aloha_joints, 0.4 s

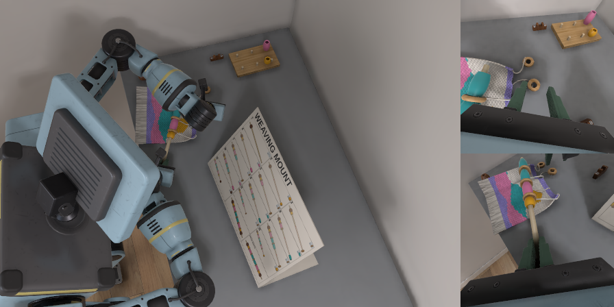R joints 106 -6 -88 108 -138 68 50, 360 239 37, 28 65 -71, 92 -39 0, 10. L joints 131 57 -105 111 -123 103 121, 539 414 54, 23 61 -76, 93 -37 -1, 40. Torso joints 308. Base. Camera 407 -418 1440, 11 42 -90, 98 -18 3
[2.292, 0.986, -1.834, 1.935, -2.147, 1.797, 2.107, 0.36, 1.858, -0.101, -1.539, 1.893, -2.417, 1.179, 0.871, 0.09, 0.308, 0.000, 0.000, 0.000]

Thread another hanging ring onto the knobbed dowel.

[2.248, 1.013, -1.852, 1.911, -2.197, 1.740, 2.094, 0.33, 1.858, -0.100, -1.539, 1.895, -2.419, 1.177, 0.872, 0.00, 0.308, 0.000, 0.000, 0.000]
